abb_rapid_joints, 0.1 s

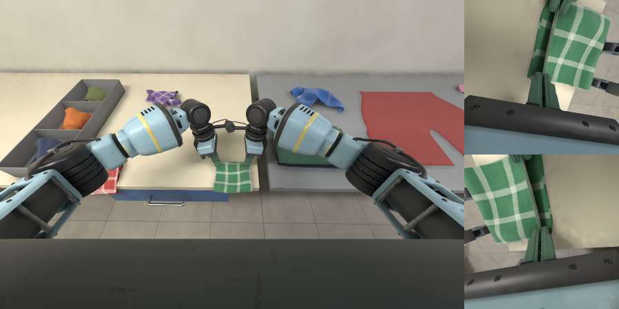R joints 85 15 -74 71 78 -90 -37, 511 -57 822, -21 14 -97, 98 0 -22, 2. L joints 85 19 -74 74 82 -85 -37, 511 56 827, -20 -24 -95, -98 -1 21, 2. Torso joints 447. Base. Head 0 54. Camera 163 0 1351, 59 0 -81, 0 -100 0
T_ROB_R: MoveAbsJ [84.7,15.3,-73.9,71.1,77.5,-90.3,-37.1], vmax, fine, tool0;
T_ROB_R: g_MoveTo 2.1;
T_ROB_L: MoveAbsJ [84.8,19.0,-74.4,74.4,81.8,-84.8,-36.8], vmax, fine, tool0;
T_ROB_L: g_MoveTo 2.2;
Set_torso [447.3];
Set_base [0.0,0.0,0.0];
Set_head [0.0,53.9];

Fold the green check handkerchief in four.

T_ROB_R: MoveAbsJ [84.9,15.3,-73.8,71.1,77.6,-90.4,-37.3], vmax, fine, tool0;
T_ROB_R: g_MoveTo 0.0;
T_ROB_L: MoveAbsJ [84.8,19.2,-74.4,74.8,81.5,-84.6,-37.1], vmax, fine, tool0;
T_ROB_L: g_MoveTo 0.0;
Set_base [0.1,0.0,0.0];
